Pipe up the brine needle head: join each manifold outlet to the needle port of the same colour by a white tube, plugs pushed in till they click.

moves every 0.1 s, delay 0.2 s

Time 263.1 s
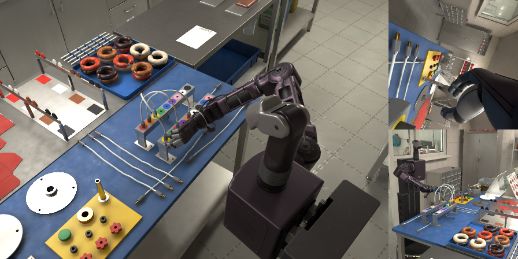C546 R478727454409541509485488402029t513519605i520560605m505560605r491534555l482533550e574672471

R494501486499493498500e492506501
R492502480498489496500e487508501
R490505475498487493500e481509501
R489510470498484490500
R489512470499484487500
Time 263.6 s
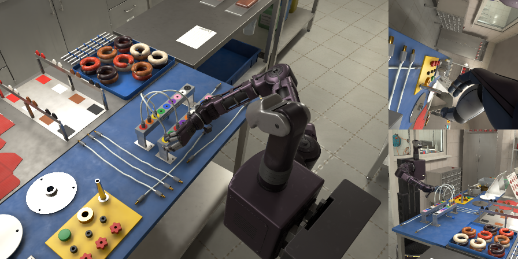C546 R475728448410544498496486401029t513519605i520560605m505560605r491534555l482533550e571673471

R490515470501484484500
R490519474503487482500
R490521479505490481500e471512495
R489523485507495481500
R489522492509499482500
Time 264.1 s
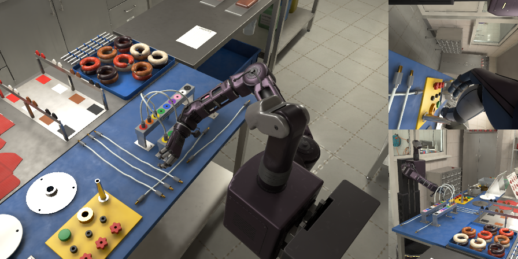C546 R471736435427564478516485402029t513519605i520560605m505560605r491534555l482533550e553671469

R488520495510502483500
R488517498509505486500
R489514500507506489500
R492509502506506492500
R495506501504504495500
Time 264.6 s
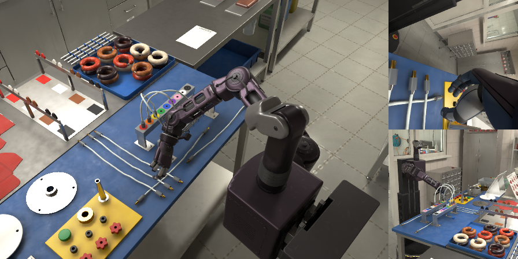C546 R466746432447584488513494401029t513519605i520560605m505560605r491534555l482533550e538672465

hold
hold
hold
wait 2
R500500497500502498500
R499500497500505495500
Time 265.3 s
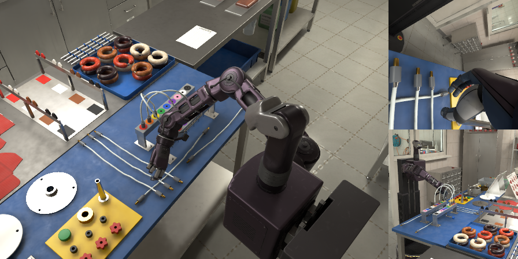C546 R464749433452587494508498400029t513519605i520560605m505560605r491534555l482533550e533670462

R498500495501509491500e493495496
R498501494501512487500e492495495
R497502492499517482500e487495492
R496503492498520478500e483499490
R495504491496522477500e483503490
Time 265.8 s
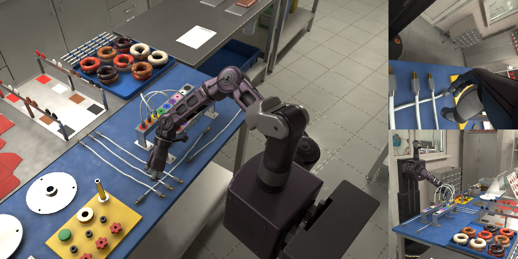C546 R464749432463593500495498400029t513519605i520560605m505560605r491534555l482533550e531668461

R495504491495523477500e486508492
R495504492493523477500e490513494
R496504493492522478500e491516495
R496504494491520481500e495518497
R497503495492517485500e496515498
